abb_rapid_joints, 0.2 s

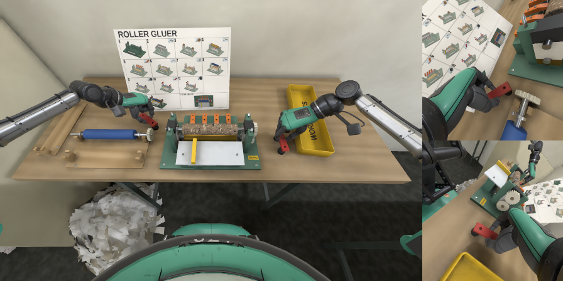R joints 35 57 -37 91 100 -77 -77, 446 -257 822, 0 4 -100, -3 100 4, 10, tips 15 28 124, 16 62 125, 6 45 62, -10 43 56, -22 41 51. L joints 50 61 -57 94 78 -45 -15, 540 251 827, 2 -2 -100, -77 63 -3, 9, tips 15 -29 124, 15 -63 126, 7 -45 63, -10 -43 56, -22 -42 51. Torso joints 260. Base. Head 0 50. Camera 122 0 1300, 55 0 -83, 0 -100 0
T_ROB_R: MoveAbsJ [35.5,57.1,-36.8,91.2,99.8,-76.6,-77.0], vmax, fine, tool0;
T_ROB_R: g_MoveTo 10.2;
T_ROB_R: Set_thumb [15.3,28.3,123.9];
T_ROB_R: Set_index [15.7,61.9,125.3];
T_ROB_R: Set_middle [6.4,45.1,62.2];
T_ROB_R: Set_ring [-9.8,42.7,55.8];
T_ROB_R: Set_little [-21.7,41.4,50.7];
T_ROB_L: MoveAbsJ [49.8,60.7,-56.9,94.4,77.9,-45.0,-14.9], vmax, fine, tool0;
T_ROB_L: g_MoveTo 9.3;
T_ROB_L: Set_thumb [15.1,-29.4,124.1];
T_ROB_L: Set_index [15.1,-62.7,125.8];
T_ROB_L: Set_middle [6.7,-44.6,62.8];
T_ROB_L: Set_ring [-10.1,-43.0,55.9];
T_ROB_L: Set_little [-21.8,-41.8,51.1];
Set_torso [259.6];
Set_base [0.0,0.0,0.0];
Set_head [0.1,50.3];

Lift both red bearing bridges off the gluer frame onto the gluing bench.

T_ROB_R: MoveAbsJ [34.5,56.3,-37.2,89.9,99.0,-75.6,-78.5], vmax, fine, tool0;
T_ROB_R: g_MoveTo 0.0;
T_ROB_R: Set_thumb [16.4,43.2,119.9];
T_ROB_R: Set_index [18.2,46.1,119.9];
T_ROB_R: Set_middle [6.3,45.1,62.1];
T_ROB_R: Set_ring [-9.9,42.9,55.4];
T_ROB_R: Set_little [-21.0,40.6,51.3];
T_ROB_L: MoveAbsJ [48.2,59.8,-57.6,93.1,73.3,-42.2,-10.4], vmax, fine, tool0;
T_ROB_L: g_MoveTo 0.0;
T_ROB_L: Set_thumb [16.4,-46.0,119.1];
T_ROB_L: Set_index [18.2,-43.6,119.1];
T_ROB_L: Set_middle [6.7,-44.6,62.7];
T_ROB_L: Set_ring [-10.2,-43.3,55.6];
T_ROB_L: Set_little [-21.4,-41.8,51.3];
Set_base [-0.1,0.1,0.0];
